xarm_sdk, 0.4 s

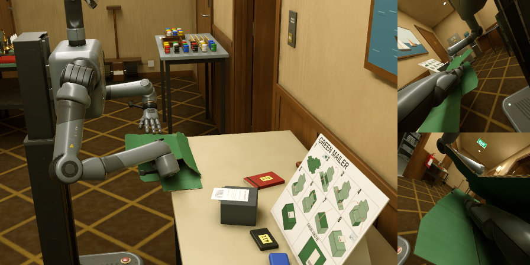R 323 -83 754, -4 38 -92, 7 92 38, 29, tips 58 103 74, 33 143 97, 6 154 100, -22 144 97. L 289 237 814, -5 -34 -94, -10 94 -34, 30, tips 58 -103 74, 33 -144 96, 6 -155 99, -22 -144 97. Base. Camera 252 -1782 1605, 12 93 -36, 99 -14 -2
right.set_servo_cartesian([323.3, -82.7, 754.1, 157.7, -3.5, 177.2])
right.set_gripper_position(257)
right.move_thumb(58.3, 102.9, 73.9)
right.move_index(33.3, 142.9, 96.6)
right.move_middle(5.6, 154.0, 100.2)
right.move_ring(-21.9, 144.2, 97.1)
left.set_servo_cartesian([288.9, 236.5, 814.3, -160.3, -4.5, -175.5])
left.set_gripper_position(264)
left.move_thumb(57.9, -103.1, 73.9)
left.move_index(33.5, -143.8, 95.6)
left.move_middle(5.6, -154.9, 99.1)
left.move_ring(-21.9, -144.4, 97.0)
base.move(0.0, 0.0, 0.0)

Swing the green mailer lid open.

right.set_servo_cartesian([323.6, -88.9, 744.4, 161.0, -5.8, 175.7])
right.set_gripper_position(244)
right.move_thumb(59.1, 103.3, 74.1)
right.move_index(33.2, 142.0, 97.0)
right.move_middle(5.6, 151.5, 102.8)
right.move_ring(-19.1, 118.6, 116.9)
left.set_servo_cartesian([320.9, 232.1, 860.0, -159.0, -7.6, -175.8])
left.set_gripper_position(239)
left.move_thumb(58.3, -103.2, 73.9)
left.move_index(33.4, -142.4, 97.0)
left.move_middle(5.6, -151.8, 103.1)
left.move_ring(-22.1, -144.6, 96.7)
base.move(0.1, 0.0, 0.0)
